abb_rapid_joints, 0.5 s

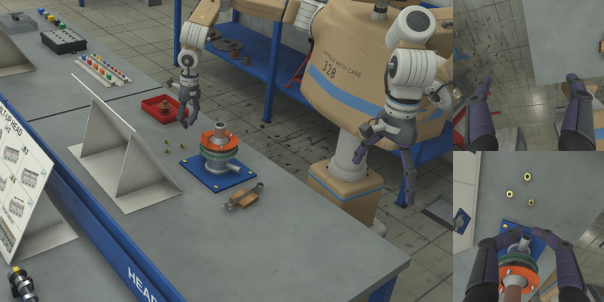R joints 106 41 -127 93 -63 10 -65, 410 -350 112, -1 0 -100, -90 -44 1, 10, tips 0 -16 144, 0 11 144. L joints -24 147 24 89 -76 50 -149, 372 427 382, 0 0 -100, 0 -100 0, 126, tips 0 75 146, 0 -74 147. Torso joints 603. Base. Camera 1099 991 961, -45 -72 -53, -86 50 6
T_ROB_R: MoveAbsJ [105.5,40.5,-126.5,92.8,-63.2,10.5,-65.4], vmax, fine, tool0;
T_ROB_R: g_MoveTo 10.1;
T_ROB_R: Set_thumb [0.0,-15.8,144.4];
T_ROB_R: Set_index [0.0,11.0,143.9];
T_ROB_L: MoveAbsJ [-23.7,146.5,24.2,89.2,-75.9,49.8,-149.4], vmax, fine, tool0;
T_ROB_L: g_MoveTo 126.1;
T_ROB_L: Set_thumb [0.0,74.5,146.0];
T_ROB_L: Set_index [0.0,-74.1,146.5];
Set_torso [602.8];
Set_base [0.0,0.0,0.0];

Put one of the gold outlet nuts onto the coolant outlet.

T_ROB_R: MoveAbsJ [93.5,41.3,-124.8,80.9,-57.9,7.1,-79.3], vmax, fine, tool0;
T_ROB_R: g_MoveTo 22.7;
T_ROB_R: Set_thumb [0.0,-20.3,146.1];
T_ROB_R: Set_index [0.0,19.2,147.0];
T_ROB_L: MoveAbsJ [-23.8,146.3,24.4,89.6,-75.8,49.5,-149.1], vmax, fine, tool0;
Set_torso [604.6];
Set_base [-0.1,0.1,0.0];
